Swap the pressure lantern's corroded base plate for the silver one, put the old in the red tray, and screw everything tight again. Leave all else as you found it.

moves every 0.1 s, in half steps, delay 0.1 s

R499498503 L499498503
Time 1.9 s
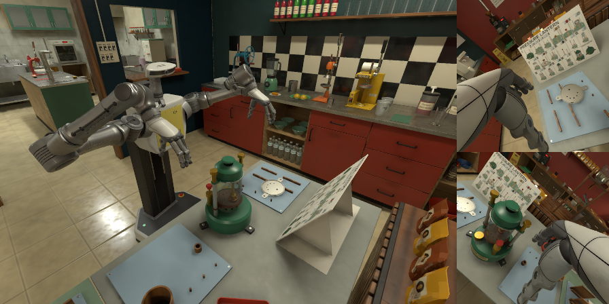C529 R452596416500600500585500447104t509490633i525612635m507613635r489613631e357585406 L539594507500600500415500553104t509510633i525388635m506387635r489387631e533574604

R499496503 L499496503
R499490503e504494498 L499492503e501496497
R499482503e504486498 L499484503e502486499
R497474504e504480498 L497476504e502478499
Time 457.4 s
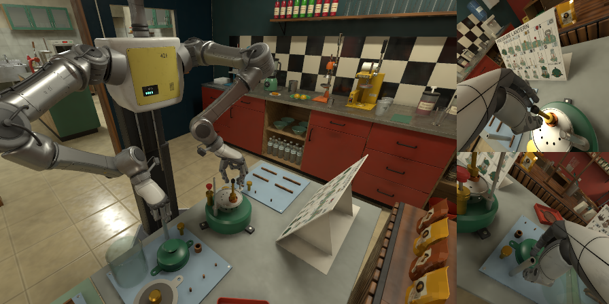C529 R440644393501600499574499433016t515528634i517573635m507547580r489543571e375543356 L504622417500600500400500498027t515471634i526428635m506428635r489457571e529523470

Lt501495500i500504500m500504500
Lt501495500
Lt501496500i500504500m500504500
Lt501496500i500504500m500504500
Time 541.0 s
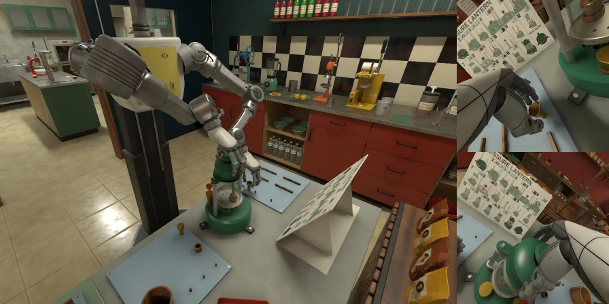C529 R500609424499600503575503434097t510498635i531608632m506614632r478605629e438516373 L525660464500600500426500567039t514477634i526422635m507422636r489457572e534579560

R497508500
R497500500500500500500
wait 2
R496498501t501508501i499497500m500496500r501498500 Lt501496500i500503500m500504500
Rt500499500i500499500m500499500r500499500 Lt501495500i500505500m500506500
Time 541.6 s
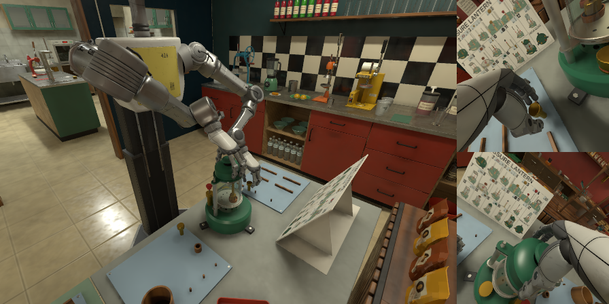C529 R501611424499600503575503433097t510498635i531608632m506614632r478605629e439517373 L525660464500600500426500567039t514477634i526422635m507422636r489457572e534579560

R497498500i500501500m500501500r500501500 Lt501495500
Rm500501499 Lt501496500i500505500m500506500
Rt500501500i500501500m500502499r500502500 Lt501496500i500505500m500506500
Rt500500501i500501500 Lt501496500i500505500m500506500
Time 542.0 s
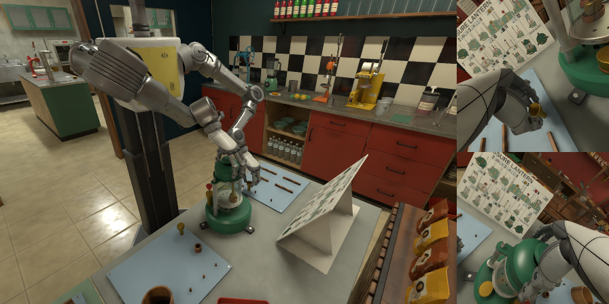C529 R501611424499600503575503433101t509495634i532609632m506615632r478606629e439517373 L525660464500600500426500567027t515471634i526427635m507428636r489457572e534579560

Rt499496499i500504500m500505497r500505500 Lt500501500i500505500m500501499
Rt499490495i497507501m500510494r505508501 Li500505500m500500499
Rt498484492i495509499m500514492r506514497 Lt500498500i499500500m500503499
Rt498485493i495512495m500515491r506515494 Lt501489498i499501499m500506499r500500499
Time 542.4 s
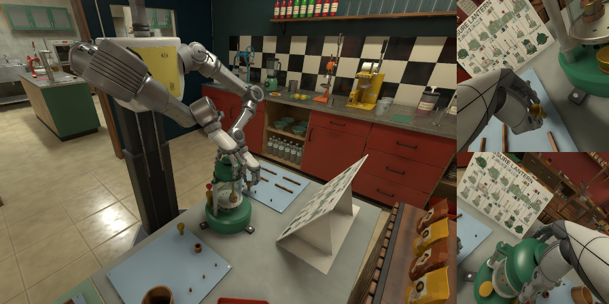C529 R501611424499600503575503433104t509491633i531614632m506620628r479611629e439517373 L525660464500600500426500567024t515472634i526433636m507431635r489457572e534579560

Rt499489495i496511493m500511492r506512493 Lt502484496i499503498m500507498r500500497
Rt499495498i498507495m500506496r505507496 Lt501486496i499505498
Rm500501499 Lt501488497i499506499m499508497r500500497
Rm500499502 Lt501489497r500500497
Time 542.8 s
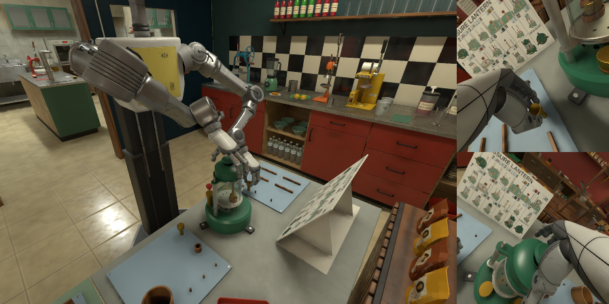C529 R501611424499600503575503433104t507477626i526626626m506636619r487627623e439517373 L525660464500600500426500567020t515468634i525432635m507432636r489456569e534579560

Rt500499500m500498502 Lt501488497r500500497
Rm500497503 Lt501488497i499507498m500508497r500500497
R496496501 Lt501487497r500499497
Rm500497502 Lt501487497m500508497r500499497
